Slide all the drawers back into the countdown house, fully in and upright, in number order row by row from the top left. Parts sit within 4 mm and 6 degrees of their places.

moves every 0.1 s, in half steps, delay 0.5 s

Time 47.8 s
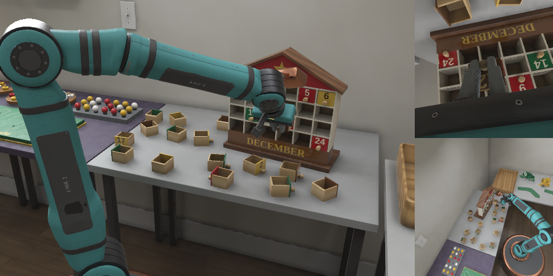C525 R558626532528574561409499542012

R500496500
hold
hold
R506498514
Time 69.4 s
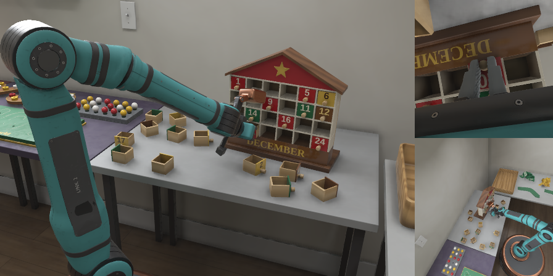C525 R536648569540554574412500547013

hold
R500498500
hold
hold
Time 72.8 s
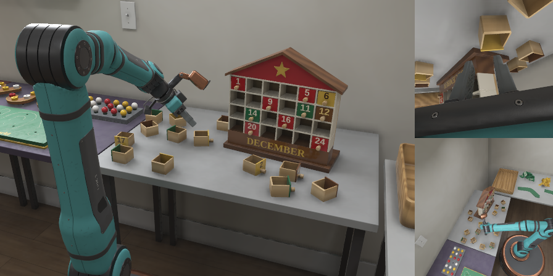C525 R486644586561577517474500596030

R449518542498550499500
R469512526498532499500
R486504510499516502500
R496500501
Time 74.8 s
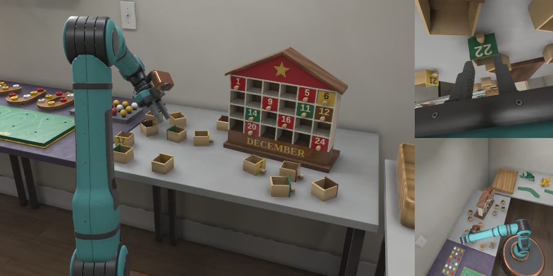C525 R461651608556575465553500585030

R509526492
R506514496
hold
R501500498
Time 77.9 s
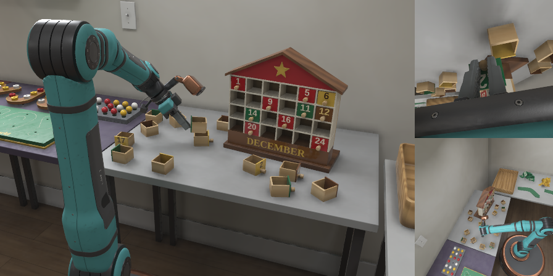C525 R487647578559580510483500598012

R576494445504466495500
R575498450504472493500
R575498455504476493500
R577500455506478494500
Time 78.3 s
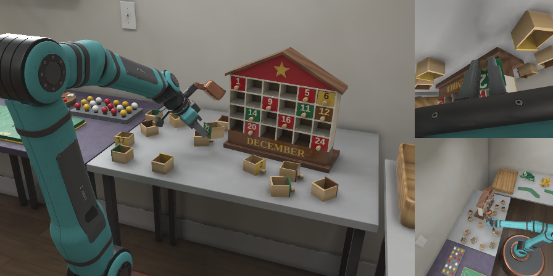C525 R501647564552580531448500585012

R579500458506478494500
R580502459507480492500
R584502462507480492500
R589504463509482492500
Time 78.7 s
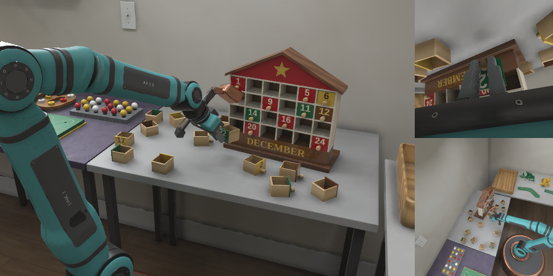C525 R515646555545578544431500572012

R597506466511480491500
R600508469511480491500
R590508476511482493500
R568504484508486494500
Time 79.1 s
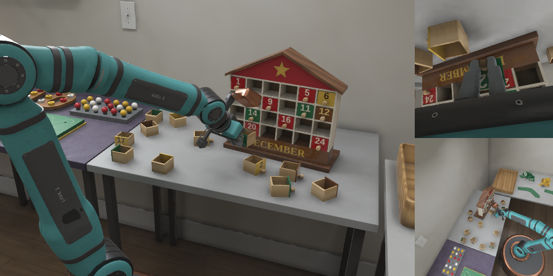C525 R528647548542574552423500563012

R538502491506492496500
hold
hold
hold
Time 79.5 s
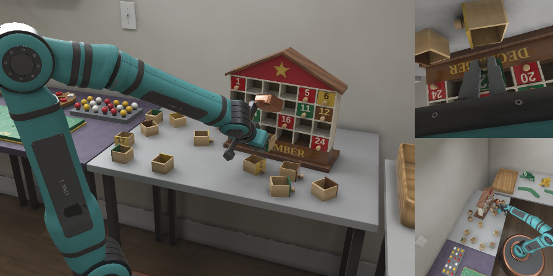C525 R547648541538568562415500552012

hold
hold
R496498501
hold
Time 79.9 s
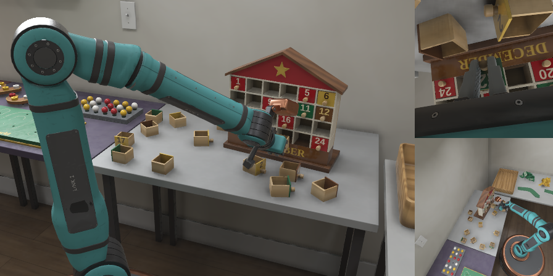C525 R555649540536565566412500548012

R496498501
hold
hold
R504496514
R513496531
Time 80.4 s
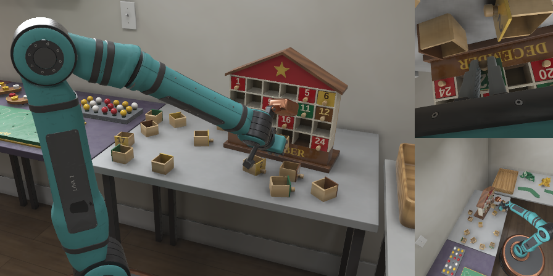C525 R554649540536565566412500548012

R523498547
R525498552503498499500
R524494550510498495500
R520488542518500489500
R518488537523500488500
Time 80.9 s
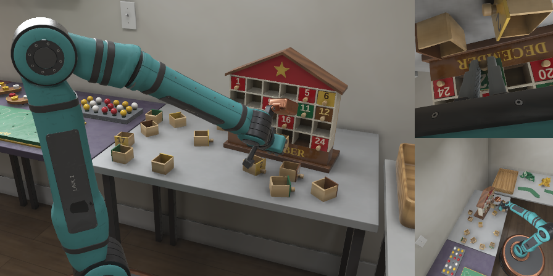C525 R555649542536566566412500548012

R517490533525500489500
R516494530522500490500
R511496525518500489500
R507496517513500492500
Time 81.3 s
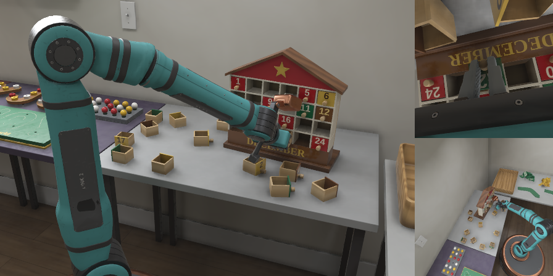C525 R560649552538561569412500547013

R505496512508500494500
R502496507505500497500
R501498504503500499517
hold
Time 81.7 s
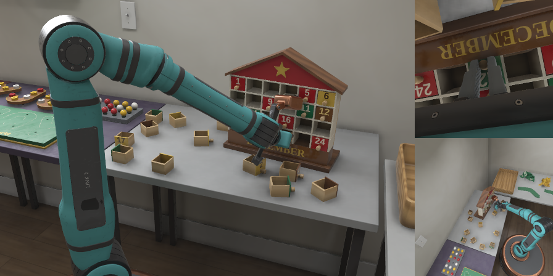C525 R563648557541549577412500548013

hold
hold
hold
hold
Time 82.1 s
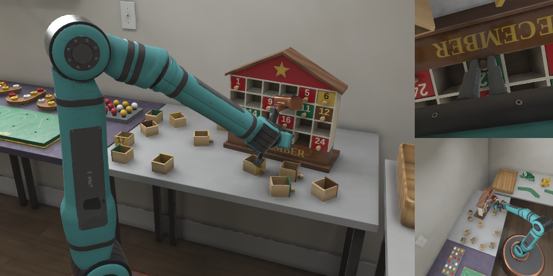C525 R564648559543545579412500548014

R487494481
R477492461498496499500
R468490443496484501500
R464492440491468503500
R468498450484450505500
R472502457479438506500
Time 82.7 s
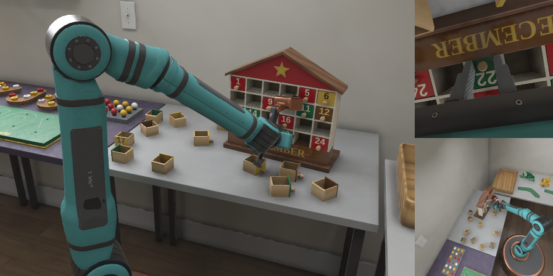C525 R564648559543545579412500548030

R476506463475430505500
R476508463475428505500
R476506463475428500500
R474506462475428498500
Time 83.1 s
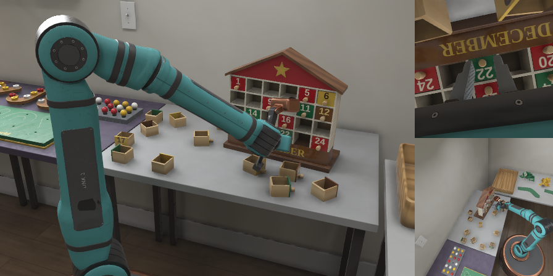C525 R559647550532548582407501536030

R476504463475426494500
R476504465475428492500
R482504471476430488500
R485504481481436488500
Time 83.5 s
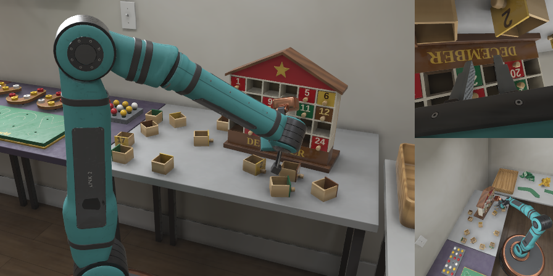C525 R554648542492562578401501489030

R491504489485448489500
R496504494490462493500
R497502497493478496500
hold
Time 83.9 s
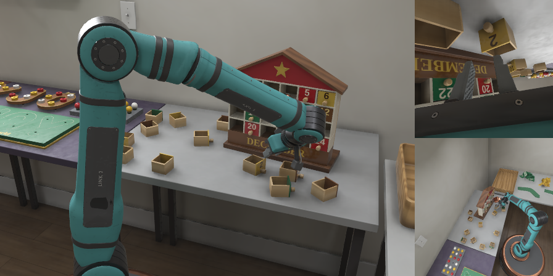C525 R550649536467572561412501452030

hold
hold
hold
R494516504
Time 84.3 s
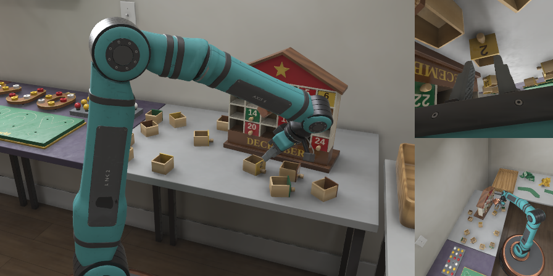C525 R549651534456580541432500427030

R489536507
R486552510
R486554510
R489548509
R489540507
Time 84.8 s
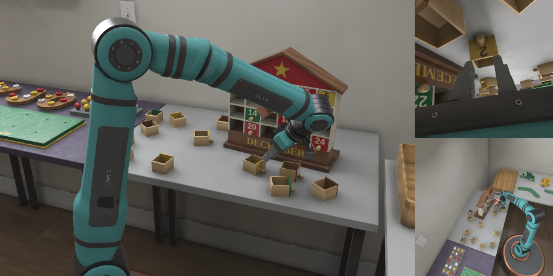C525 R549651534456580540433500426030

R492526504
R493516502
hold
hold
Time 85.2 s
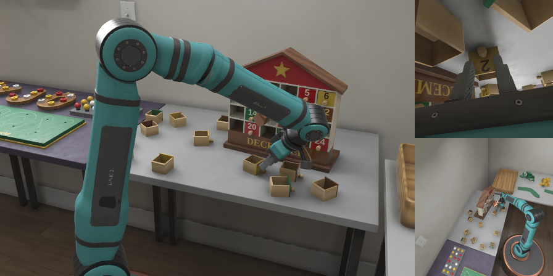C525 R547660536455580540433500426030

hold
R498498499500500500480
hold
hold
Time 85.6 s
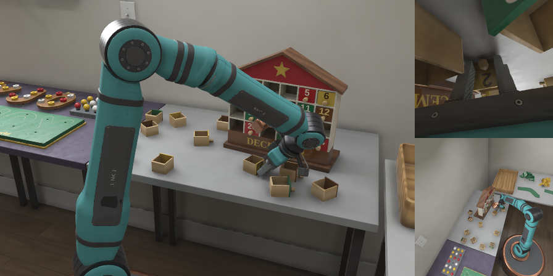C525 R546665537455580540433500426030

hold
hold
R498496499500500500497
R498496499500500500497
R498498499500500500505
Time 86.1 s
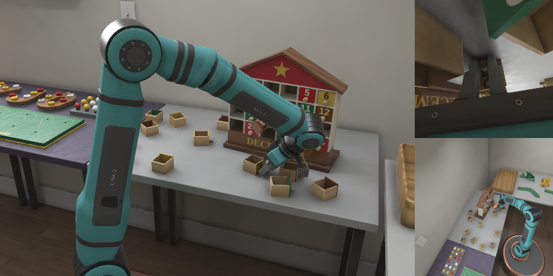C525 R546665537455580540433500426013

R498498499
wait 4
R499476497
R497452495501504498500
R480420489501518498500
R459400489501536498500
R445392495500554500500
R443394507498564499500
R453402521498570499500
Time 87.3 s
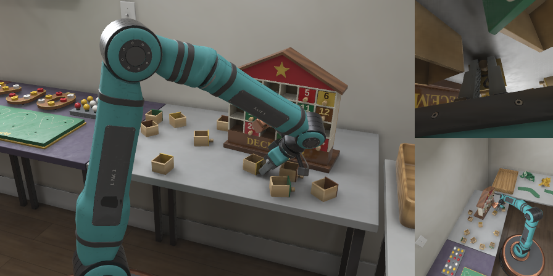C525 R546662537456580541432500426012

R463406530499572497500
R469408536501572498500
R469408536501572498500
R471410539503572499500
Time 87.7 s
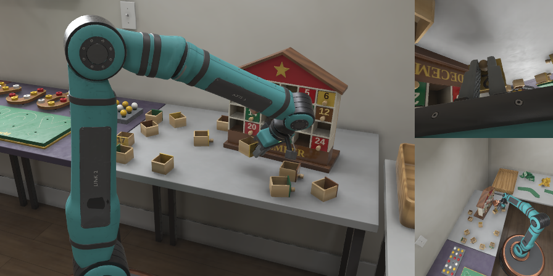C525 R540646536467580550417500445012

R475414540503572499500
R480422544505566497500
R485432546505560497500
R491448541505546497500
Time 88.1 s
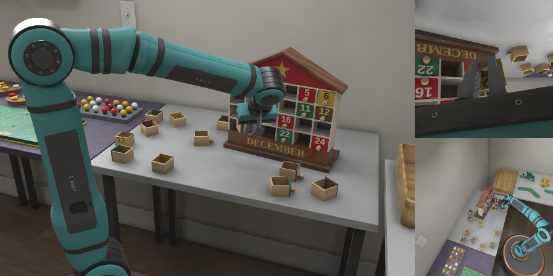C525 R533630541492581558401499487012

R496464532503532499500
hold
R498492506500506500500
hold
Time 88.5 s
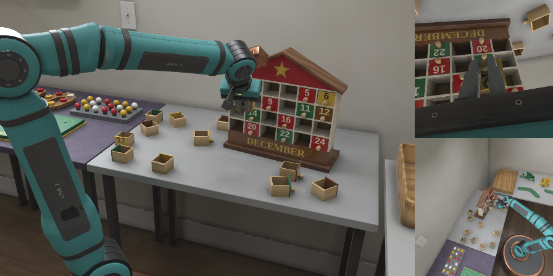C525 R528613550520580556406500534012

hold
hold
hold
hold
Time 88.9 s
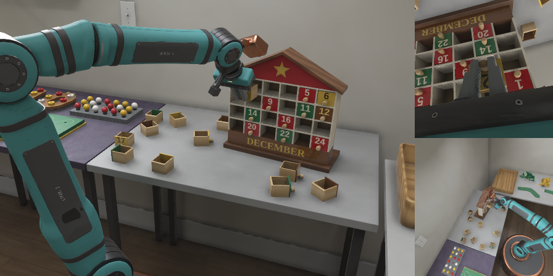C525 R528609554529580553412500547012

R501498498
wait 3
R506498513
R514498528
R523498541
R524498543
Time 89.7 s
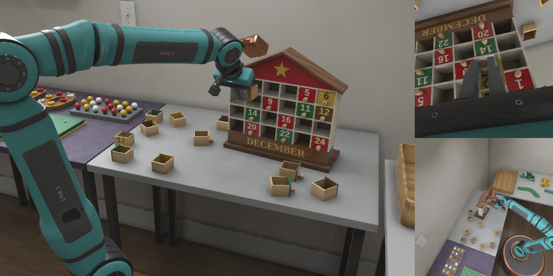C525 R528609554529580553412500548012

R522500543
R522500543503500499500
R521500540510500495500
R519500538518500491500
R517498533518500489500
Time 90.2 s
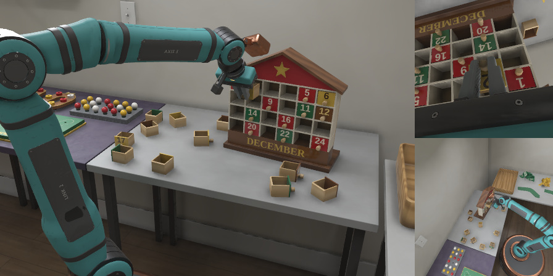C525 R531609559529580553412500548012

R513498525515500492500
R509498518510500495500
R505498512
R502496507
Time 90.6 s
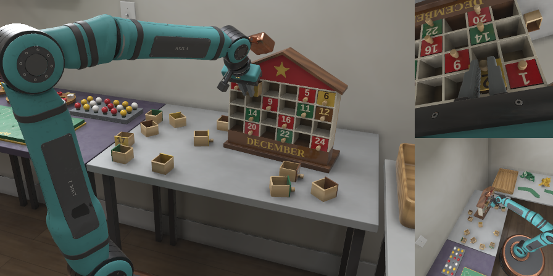C525 R535610566529579554412500548012

R501496504500500500517
hold
hold
hold
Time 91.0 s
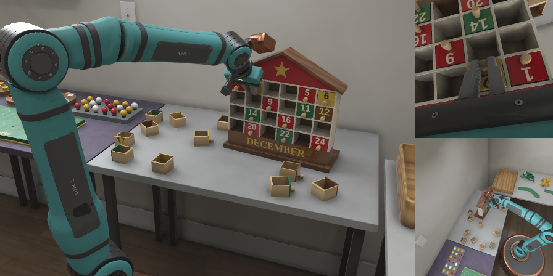C525 R538610572533572561412500547012

hold
hold
R488496479
R480496456
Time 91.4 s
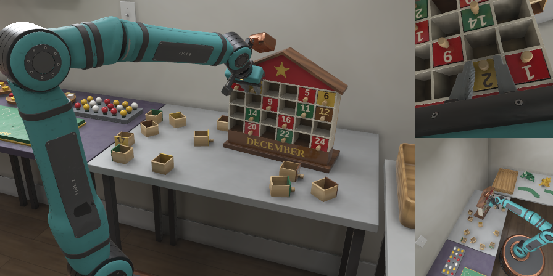C525 R539610573533571562412500548029

R480502424503500499500
R494516406503498499500
R522544398503496499500
R546570401503496499540
R563590409501496498500
R569596415501496498500
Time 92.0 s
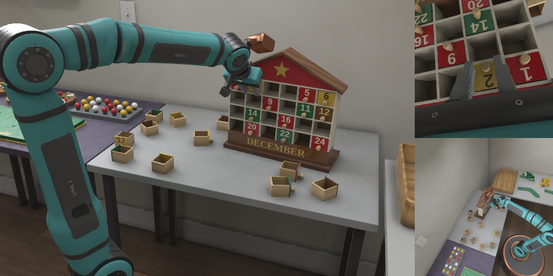C525 R536609568533571562412500547029

R572598418501496498500
R572600420500496500500
R569598423500496500500
R563590428500496500500
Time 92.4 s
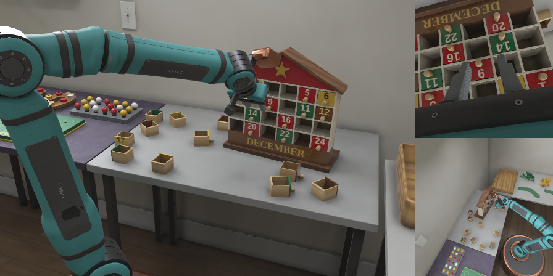C525 R543621549532569565411500545061

R550572442501496498500
R534550458
R516524478
R505508491
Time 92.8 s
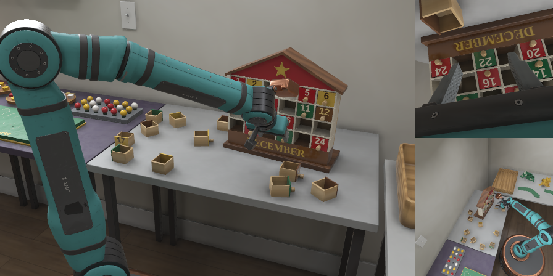C525 R556639534531569566409500542069

hold
hold
hold
hold
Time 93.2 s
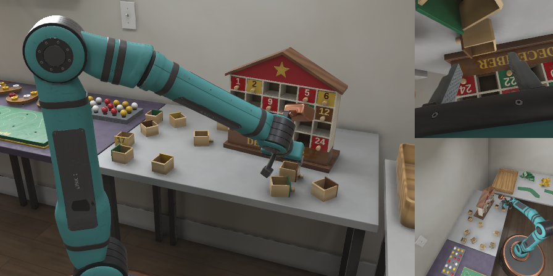C525 R563649526530568567409500540069

hold
R496496501
hold
hold
R498498499
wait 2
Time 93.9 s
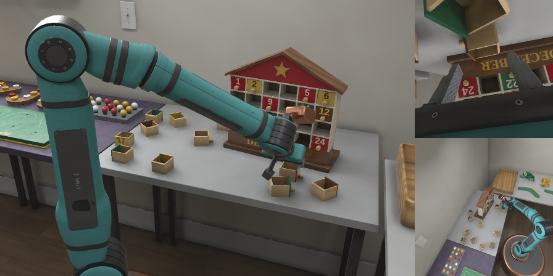C525 R563650526530568567409500541069

R505510512500498500500
R509524524
R514536534
R514536536500498500500
R511532531
R507526523
R504516514
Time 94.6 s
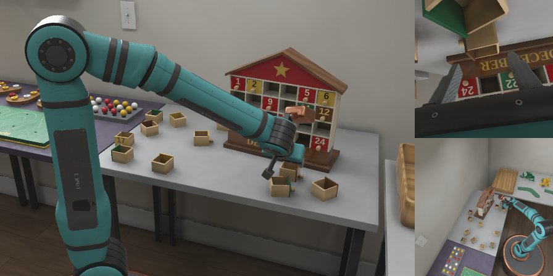C525 R563650526530568567409500540069

R501508509
hold
R497500501
R498498499
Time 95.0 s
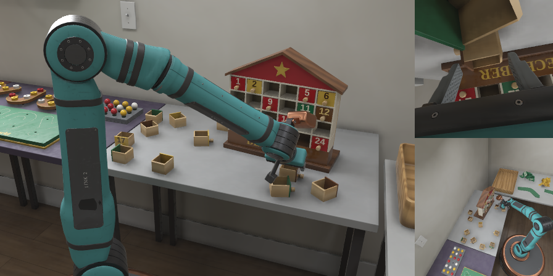C525 R567658533529568567408500539069

R498498499500500500480
hold
hold
hold
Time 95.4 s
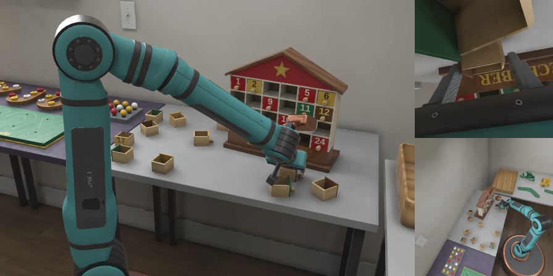C525 R567660535529568567408500539069

hold
R498496499500500500494
hold
hold
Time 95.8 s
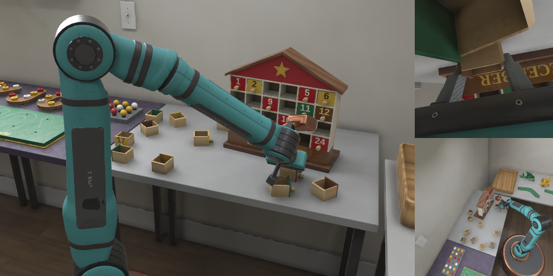C525 R567660535529569567408500539055

hold
R496476501
R489456503501502498500
R468448509500510500500
R441458519498520499500
R408474532497530501500
R383486538498538499500
R381496538501538498500
R395506534503532497500
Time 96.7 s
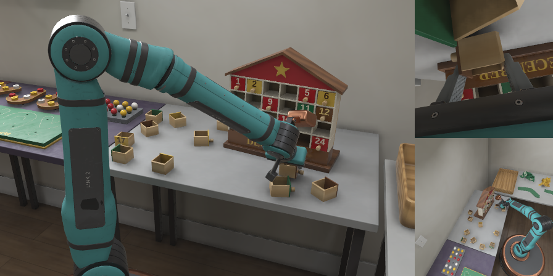C525 R566656535529568567408500540055

R425524524504522499500
R453538514502514501500
R479540506502508501500
R491532501500504500515
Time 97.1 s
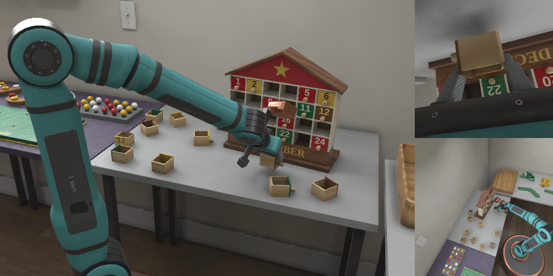C525 R550652541541569559418500557055

R498518499
hold
R499500497
hold
